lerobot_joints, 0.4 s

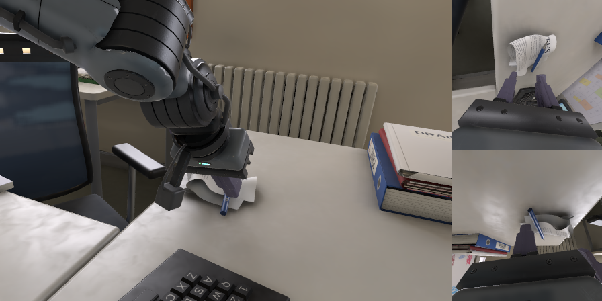R joints 32 23 -50 58 -45 -9 5, 543 -88 50, 24 58 -77, -97 21 -14, 0. L joints 29 25 -68 90 -24 -43 1, 460 -16 95, 42 -39 -82, 89 -3 46, 42. Torso joints 529. Base. Camera 599 -557 291, -14 92 -36, 98 18 7
{"right_j1.pos": 32.2, "right_j2.pos": 22.5, "right_j3.pos": -49.6, "right_j4.pos": 58.1, "right_j5.pos": -45.3, "right_j6.pos": -9.0, "right_j7.pos": 5.1, "right_grip.pos": 0, "left_j1.pos": 28.7, "left_j2.pos": 24.8, "left_j3.pos": -68.3, "left_j4.pos": 90.4, "left_j5.pos": -24.3, "left_j6.pos": -42.8, "left_j7.pos": 0.5, "left_grip.pos": 45, "t1.pos": 529.1, "forward.pos": 0.0, "left.pos": 0.0, "turn_left.pos": 0.0}

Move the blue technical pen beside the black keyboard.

{"right_j1.pos": 32.9, "right_j2.pos": 21.5, "right_j3.pos": -50.4, "right_j4.pos": 57.2, "right_j5.pos": -43.8, "right_j6.pos": -11.1, "right_j7.pos": 4.7, "right_grip.pos": 0, "left_j1.pos": 31.8, "left_j2.pos": 20.5, "left_j3.pos": -87.7, "left_j4.pos": 88.7, "left_j5.pos": 6.7, "left_j6.pos": -51.2, "left_j7.pos": -16.5, "left_grip.pos": 52, "t1.pos": 529.2, "forward.pos": -0.1, "left.pos": -0.1, "turn_left.pos": 0.0}
